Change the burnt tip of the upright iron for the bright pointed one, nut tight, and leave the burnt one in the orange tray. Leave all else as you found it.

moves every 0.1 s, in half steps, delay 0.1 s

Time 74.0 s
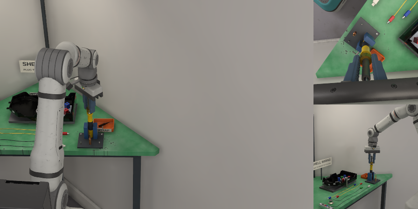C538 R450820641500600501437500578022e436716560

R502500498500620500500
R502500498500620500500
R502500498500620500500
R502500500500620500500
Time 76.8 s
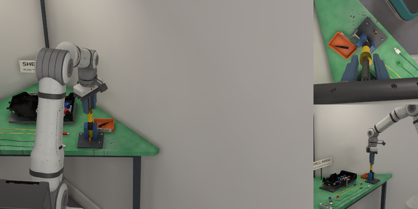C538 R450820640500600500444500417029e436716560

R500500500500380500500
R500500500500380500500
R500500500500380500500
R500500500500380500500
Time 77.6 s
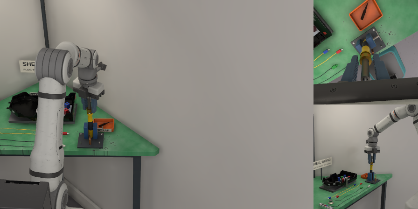C538 R450820641500600500593500464029e436716560

R500500498500380500500
R500500500502380500500
R500498500502380500500
R500500500500380500500
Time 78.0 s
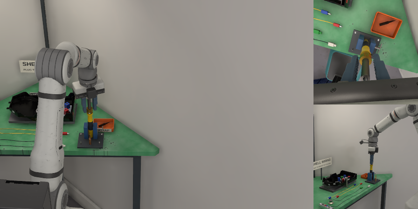C538 R450820641500600501586500550029e436716560

R500500500500380500500
R500500500500378500500
R500500498500378498500
R500500500502380498500
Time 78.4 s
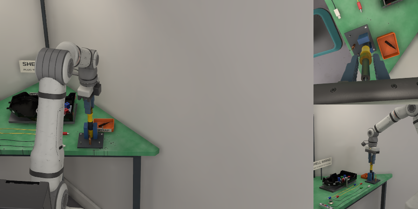C538 R450820640500600500514500599029e436716560

R500498500502380500500
R500498500500380500500
R500500500500380500500
R500502500500388500500
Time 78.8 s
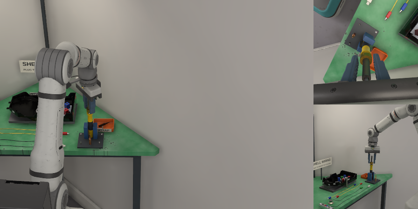C538 R450820641500600500432500573029e436716560

R502500498500430500500
R500498500500474500500
R500498500
R500500500
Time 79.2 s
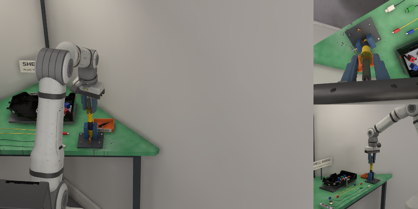C538 R450820641500600500407500538029e436716560

R500500500500502500471
R500500500500504500500
R500500500500514500500
R502500498500554500500
R502500498500596500500
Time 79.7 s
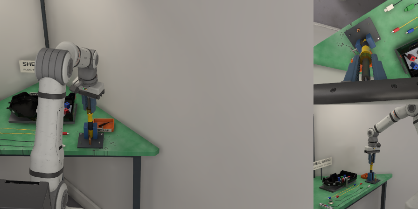C538 R450820641500600500409500542022e436716560

R502500498500618500500
R502500498500622500500
R500500498500620500500
R500500498500620500500
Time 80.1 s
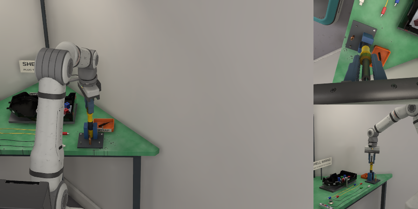C538 R450820641500600501466499594022e436716560

R500500498500622500500
R500500500500620502500
R500500500500620502500
R502500500500620500500
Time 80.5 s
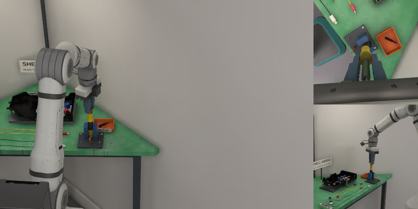C538 R450820641500600501552499585022e436716560

R502500500498620500500
R502500500498620500500
R502500500500620500500
R502500500500620500500
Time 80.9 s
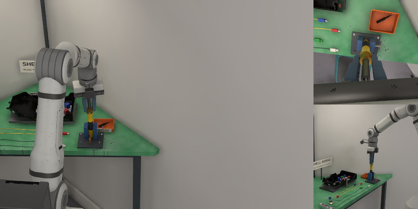C538 R450820640500600500599500513022e436716560

R502500500500620500500
R502500500500620500500
R502500500500620500500
R502500500500620500500
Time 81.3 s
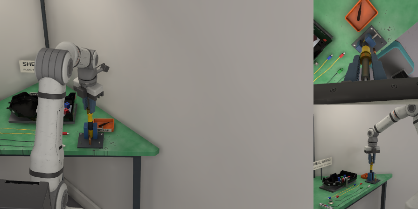C538 R450820640500600500572500431022e436716560

R502500500500620500500
R502500500500620500500
R502500500500620500500
R502500498500620500500
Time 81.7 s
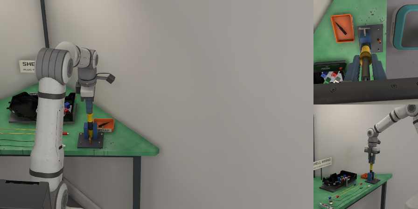C538 R450820641500600500491500400022e436716560

R502500498500620500500
R502500498500620500500
R502500498500620500500
R502500498500602500510
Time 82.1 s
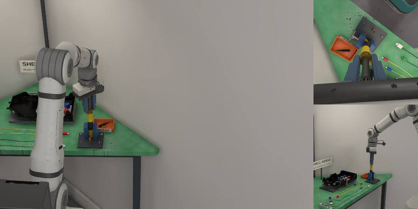C538 R450820641500600500417500444022e436716560

R502500498500520500507
R502500498500432500500
R500500500500388500500
R498500500500380500500
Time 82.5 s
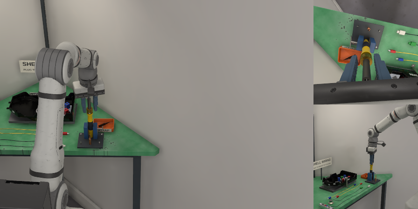C538 R450820640500600500408500460029e436716560

R500498500502380500500
R500498500502378500500
R500500500500378500500
R500500500500380500500
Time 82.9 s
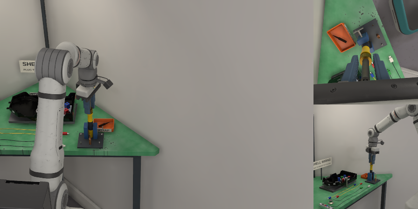C538 R450820640500600501474501403029e436715560

R500500500500380500500
R500500500500380500500
R500500500500380498500
R500500500500380500500
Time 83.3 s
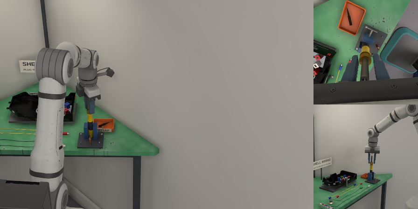C538 R450820640500600500559500420029e436716560

R500498500500378500500
R500500500500378500500
R500500500502380500500
R500500500502380500500
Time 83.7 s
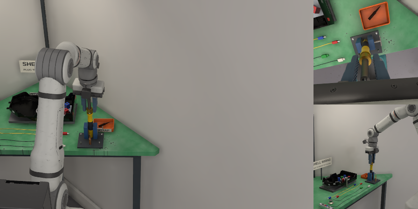C538 R450820641500600500600500497029e436716560

R500498500500380500500
R500500500500380498500
R500500500500380498500
R500498498500380500500
